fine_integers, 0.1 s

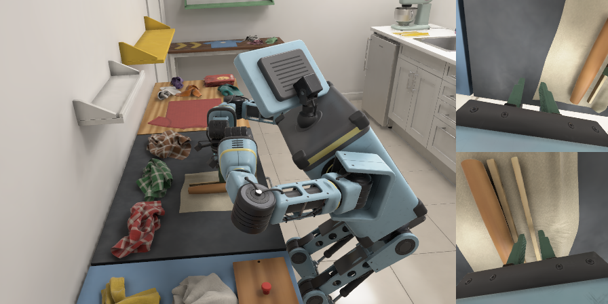R 450 -132 832, 0 -1 -100, 5 -100 1, 26. L 402 82 895, 0 -1 -100, -3 -100 1, 30. Base. Camera 476 1124 1600, -4 -88 -46, -100 7 -4
45049,-13161,83152,31340,753,69,2599,40240,8221,89466,31357,-393,69,3033,0,0,0

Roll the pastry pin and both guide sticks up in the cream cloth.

45048,-13171,82552,31430,618,78,2599,40234,8225,89464,31357,-391,67,3033,0,-14,0
